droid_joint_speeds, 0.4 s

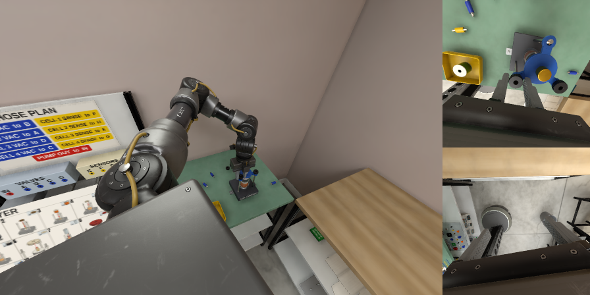R joints -21 130 23 112 -71 32 133, 421 -472 1320, 0 0 -100, 0 -100 0, 110. L joints 97 56 -123 109 -63 -5 -145, 446 411 1032, 0 0 -100, 96 -27 0, 30. Torso joints 930. Head 56 41. Camera 97 71 1634, 42 63 -65, 83 -56 0

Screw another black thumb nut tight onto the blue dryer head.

[0.01, 0.00, 0.00, 0.01, 0.00, 0.00, 0.01, 0.00, 0.00, 0.01, 0.00, 0.01, 0.00, -0.02, -0.04, 0.67, 0.000, 0.00, 0.00]
